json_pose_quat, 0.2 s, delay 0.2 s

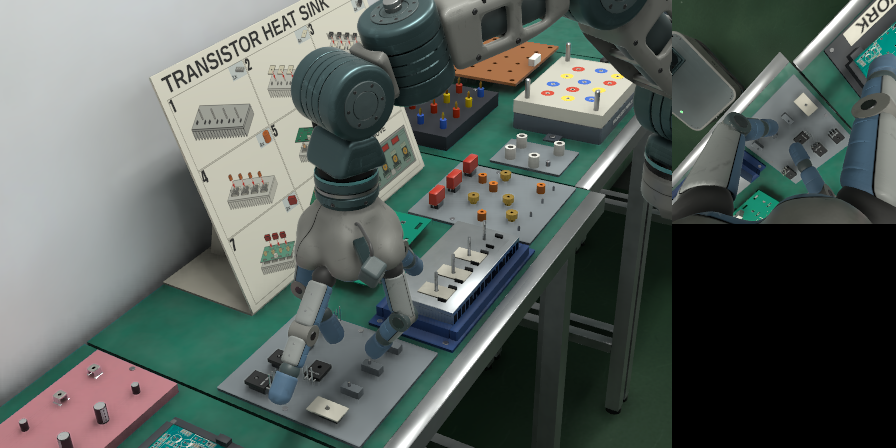R 393 473 75, -1 3 -100, 100 10 0, 28, tips 0 -23 157, 125 0 138, 0 23 157, -124 0 138. Camera -91 1048 659, 56 -65 -51, -78 -62 -6
{"arm": {"position": [0.393, 0.473, 0.075], "rotation": [0.014, -0.672, -0.740, -0.010], "gripper": 0.028, "thumb": [0.000, -0.023, 0.157], "index": [0.125, 0.000, 0.138], "middle": [0.000, 0.023, 0.157], "ring": [-0.124, 0.000, 0.138]}}

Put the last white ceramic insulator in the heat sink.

{"arm": {"position": [0.390, 0.522, 0.052], "rotation": [0.017, -0.672, -0.740, -0.015], "gripper": 0.027, "thumb": [0.000, -0.024, 0.157], "index": [0.124, 0.000, 0.138]}}
